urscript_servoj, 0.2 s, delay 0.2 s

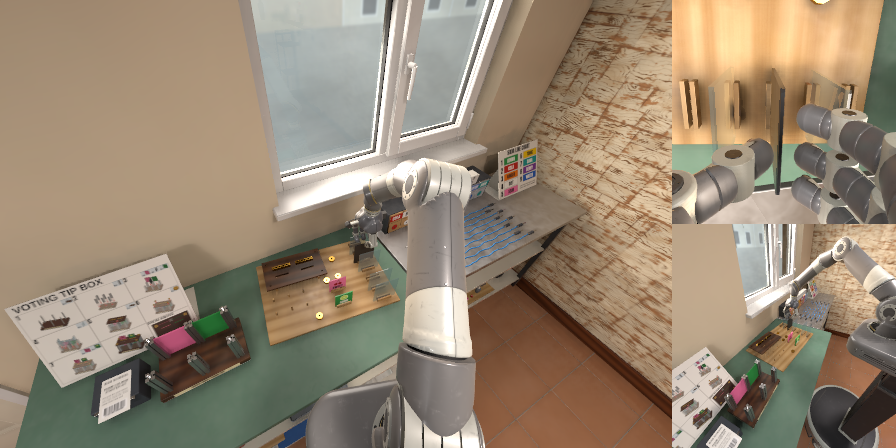R joints 19 56 16 79 -30 48 -22, 731 -92 149, 11 2 -99, 98 19 11, 14, tips 0 -20 175, 30 18 178, 0 18 178, -30 18 178. Torso joints 870. Base. Camera 21 144 963, 71 -11 -70, -15 -99 0
servoj([0.3320, 0.9727, 0.2825, 1.3856, -0.5149, 0.8376, -0.3758])
rq_move(231)
set_thumb([0.000, -0.020, 0.175])
set_index([0.030, 0.018, 0.178])
set_middle([0.000, 0.018, 0.178])
set_ring([-0.030, 0.018, 0.178])
set_torso([0.870])
set_base([0.000, 0.000, 0.0000])

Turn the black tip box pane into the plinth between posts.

servoj([0.3427, 1.0073, 0.2977, 1.3833, -0.5433, 0.8064, -0.3446])
set_middle([0.000, 0.017, 0.178])
set_torso([0.869])
set_base([0.000, 0.000, 0.0001])
